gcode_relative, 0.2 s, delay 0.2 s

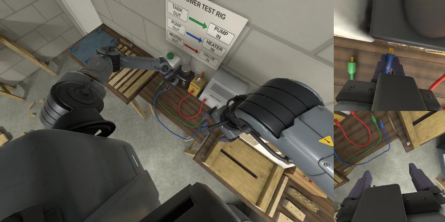R 392 11 421, 0 0 -100, 0 -100 0, 94. L 506 445 67, 35 12 -93, 32 -95 0, 19. Base. Camera 187 44 870, 16 27 -95, 85 -52 0

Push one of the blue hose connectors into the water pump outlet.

T2 G91 G1 X6.4 Y2.2 Z0.6 A0.0 B0.0 C0.0 S0.5
